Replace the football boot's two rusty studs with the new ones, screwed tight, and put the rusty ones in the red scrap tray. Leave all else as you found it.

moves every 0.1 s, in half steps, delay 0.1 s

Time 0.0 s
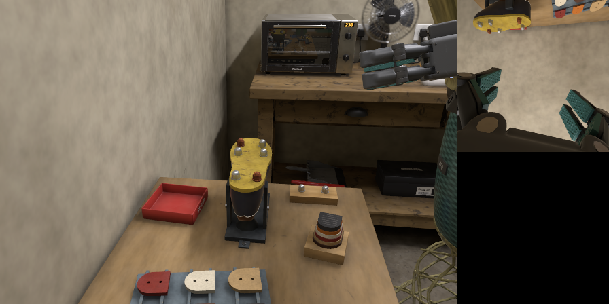C524 R552537397408525530464473411112e605470488

hold
R500496500
R500486500e500488500
R500474500e500472500
R500462500e500460500
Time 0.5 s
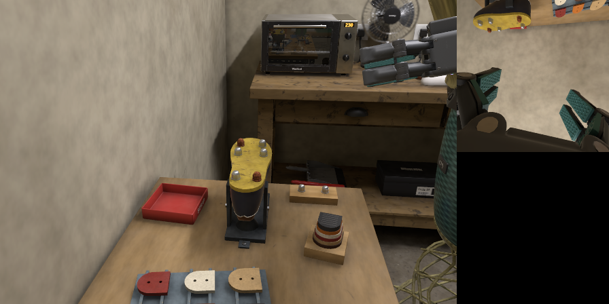C524 R552533397408525530464473411112e605467488

R500454500e500456502
R500448500e502456504
R500450500e502456502
R502454500e502458500
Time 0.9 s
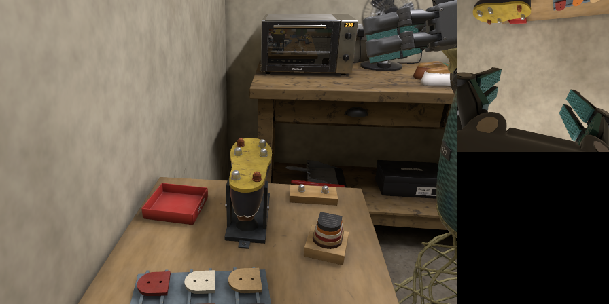C524 R552523397408525530464473411112e605457489

R500460500e500458500
R500462500e498460498
R500460500e500458498
R500458500e500458500
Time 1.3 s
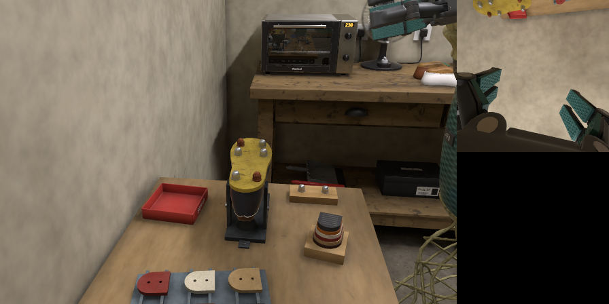C524 R552513397408525530464473411112e605448489

R500456500e500458500
R500458500e500458500
R500460500e500458500
R500460500e500460500
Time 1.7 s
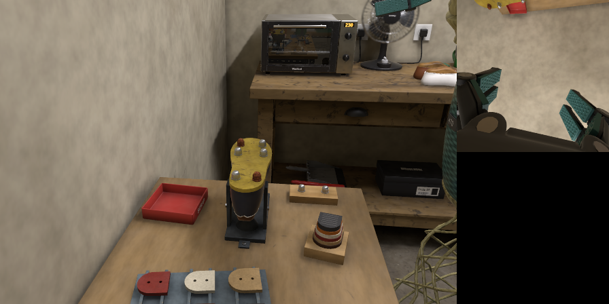C524 R552505397408525530464473411112e605439489

R500460500e500460500
R500462500e498460498
R502470500e495462493
R502486498e496476496
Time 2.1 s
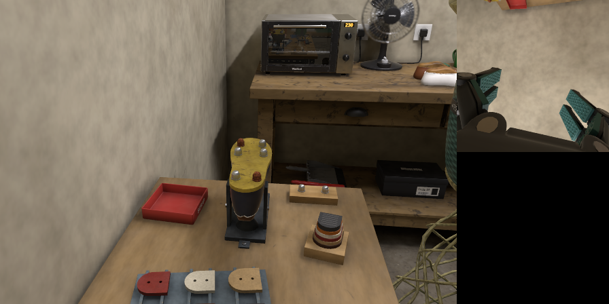C524 R552498397408525530464473411112e605431489

hold
hold
hold
hold
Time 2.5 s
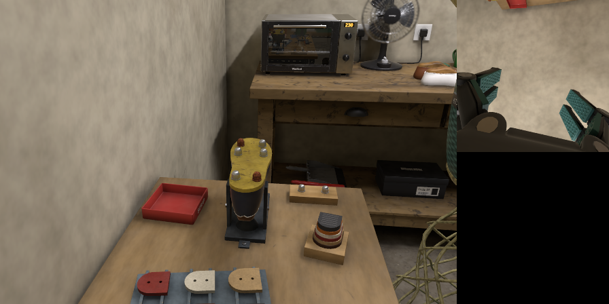C524 R552497397408525530464473411112e605430488

R500498500
hold
R496500502500500498500
R494504503500498496500
R487510507499498494500
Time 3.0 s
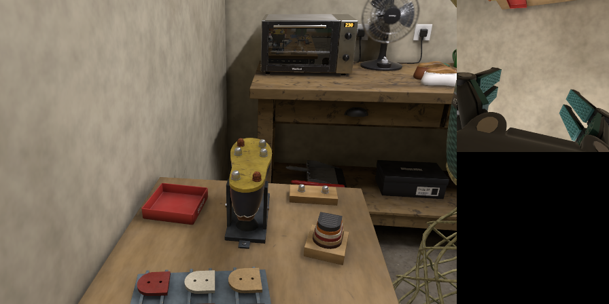C524 R551497397408525530464473411112e604430489

R483514510499498490500
R479518512500496486500
R474524513498496484500e460522536
R470528517496494483500e453528543
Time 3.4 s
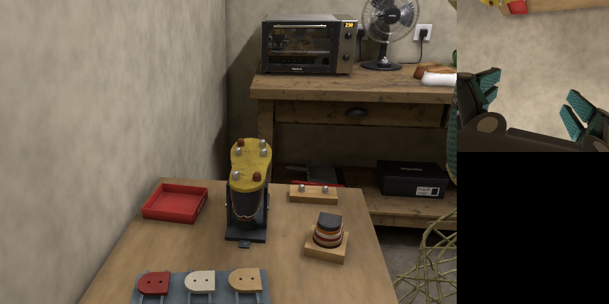C524 R547502400410535527464476410112e598433495

R466534518498494480500e452532547
R465538520499492478500e450536551
R465542522497492477500e447540556
R463548524495490475500e447544558
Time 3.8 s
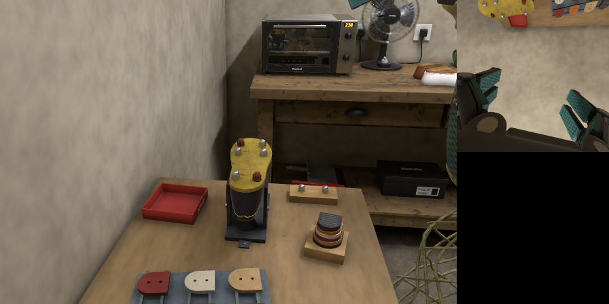C524 R539510404415549522465480408112e587441505

R461552526495490475500e446550562
R461556526495490475500e444556564
R463560526493488473500e446562566
R465564526493488473500e450566567
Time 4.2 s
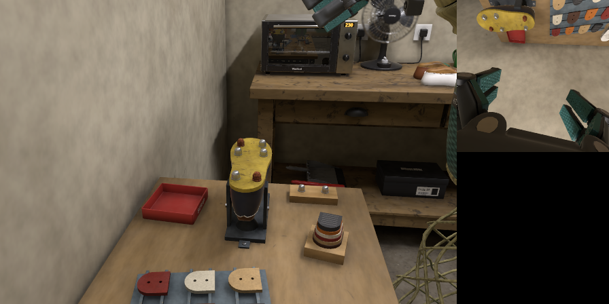C524 R532520409424563514468483407112e575453519

R467566528493488475500e452570565
R468568529491488475500e454574565
R471570527491488477500e458576566
R475572525490488479500e463578562
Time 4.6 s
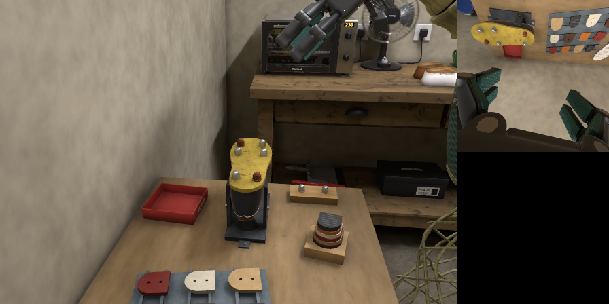C524 R524535415436577504473483405112e566468533

R479568524490490479500e469574557
R483566524490490481500e475572556
R485564524490490483500e480570552
R487560523492492483500e483566546
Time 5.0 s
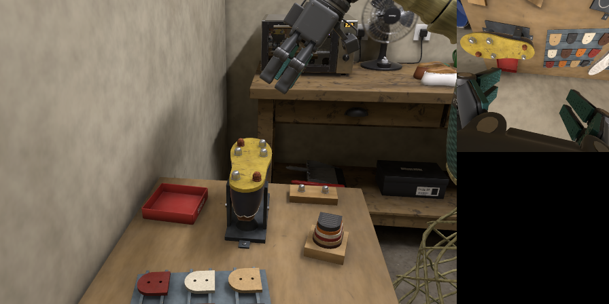C524 R519551421450586492479479405112e560484544

R490556519492492485500e485562541
R492552515491494487500e488558535
R494546515493494489500e492550533
R496538514495494491500e495542528
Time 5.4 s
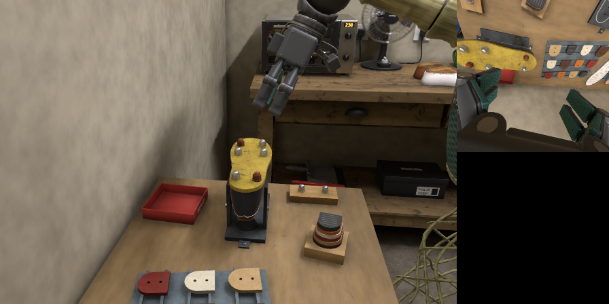C524 R517563425459590485481476405112e557496552

R497530510495496493500
R499522506496498496500
R500514504
R500506502498500498500
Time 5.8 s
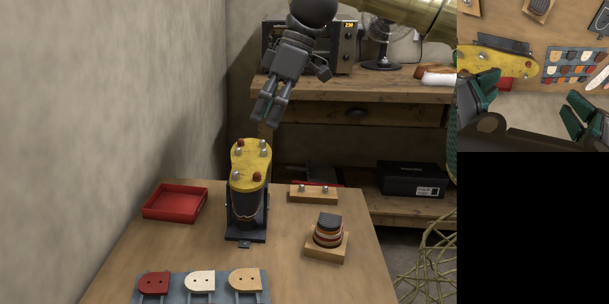C524 R517568427463591482482474405112e557501556

hold
R500500500
hold
hold
R498504498501506492460
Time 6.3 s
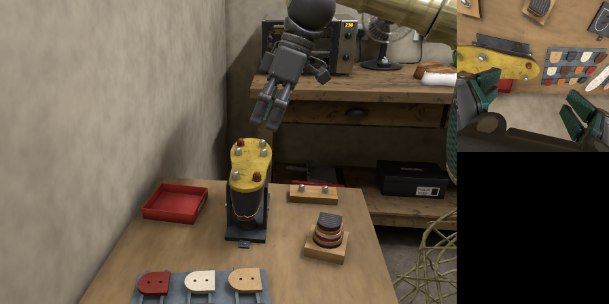C524 R517568427464591481482473405112e557502556

R494508497502514484460
R489514493505524476460
R487520492507530471460
R487522490508534469460
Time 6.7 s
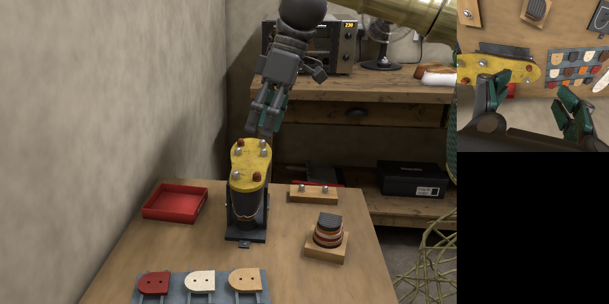C524 R515571426477597489463481409058e554503549

R487522490510534469472e478520451
R489524493509530471500
R491530493509526475500
R494532497508518485500
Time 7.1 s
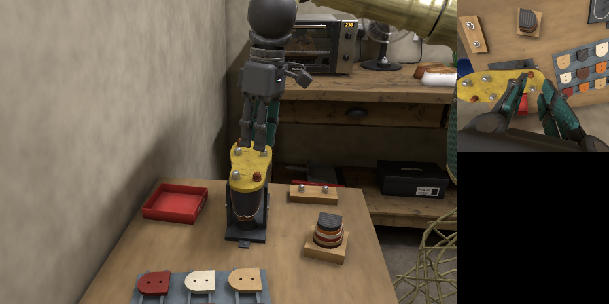C524 R512576424495600498443495418030e549508540

R498530500
R500520500500502500500
hold
R500500500500500500500
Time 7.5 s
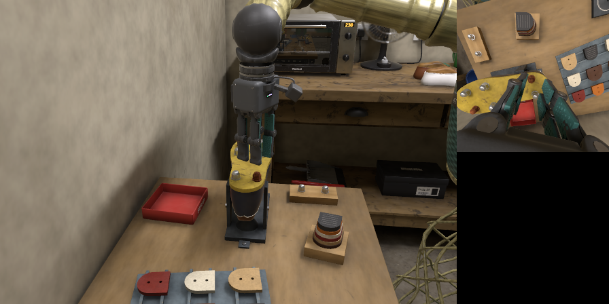C524 R512582424500600500438500422030e549510538

hold
hold
R502514500
R504528502
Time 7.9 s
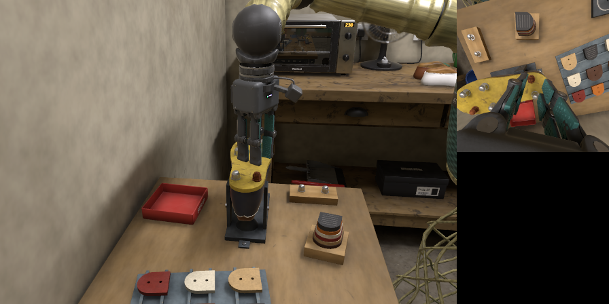C524 R512582424500600500438500422030e548510538

R506538503
R504540502
R504538502
R502530500
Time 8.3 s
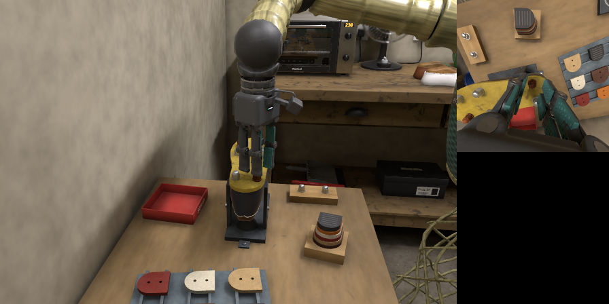C524 R513591425500600500438500422030e548514539

R500516498
hold
hold
hold
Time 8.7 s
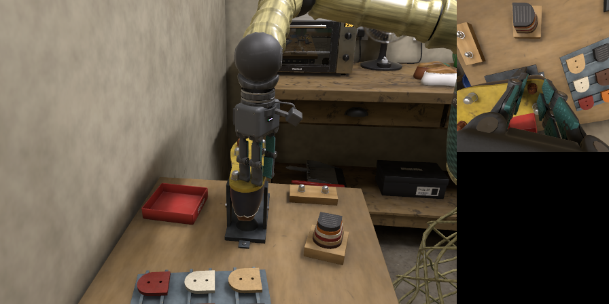C524 R513593425500600500438500422030e547515538

hold
R500500500500502500470
hold
R502498500500500500500
hold
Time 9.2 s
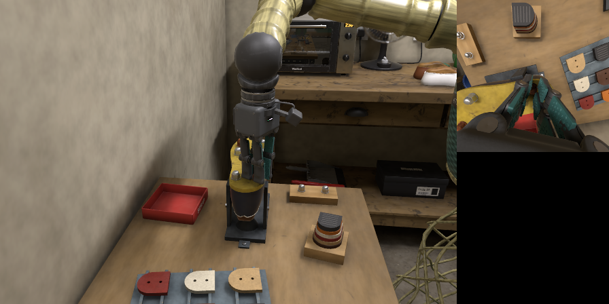C524 R513593425500600500437500422011e547515539

R500498500
hold
R500498500500486500500
R500498500500462500500e498514502
R500498500500436500500
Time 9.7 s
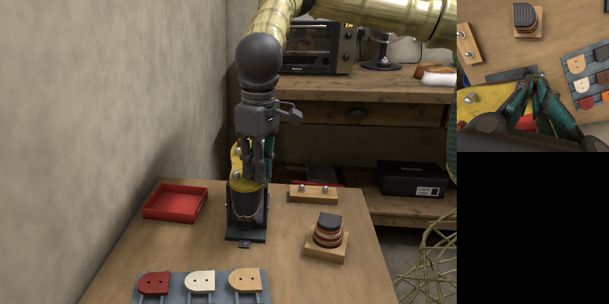C524 R513593425500600500448500415011e547516539

R500498500500412500500
R500498500500400500500
R500498500500398500500
R500498500500398500500e498520504
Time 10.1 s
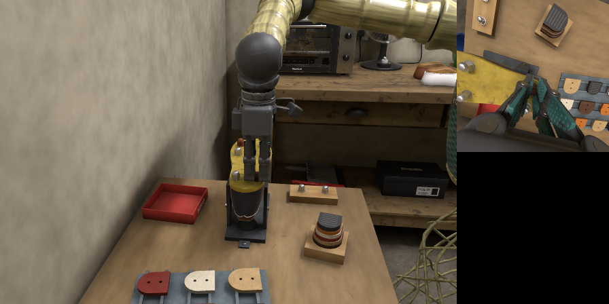C524 R513593425500600500515500401011e547519540

R500498500500398500500
R500498500500398500500
R500498500500398500500
R500498500500398500500e499518506
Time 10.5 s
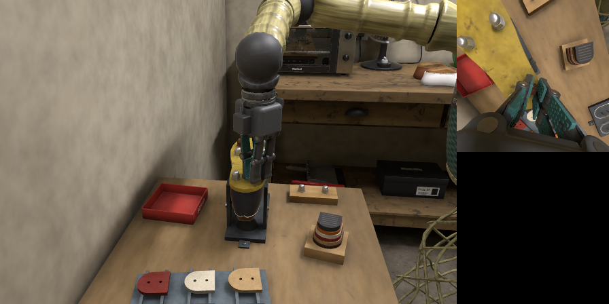C524 R513593425499600500579500438011e547522540

R500498500500398500500
R500498500500398498500
R500498498500398498500
R500498498500398500500e500514504
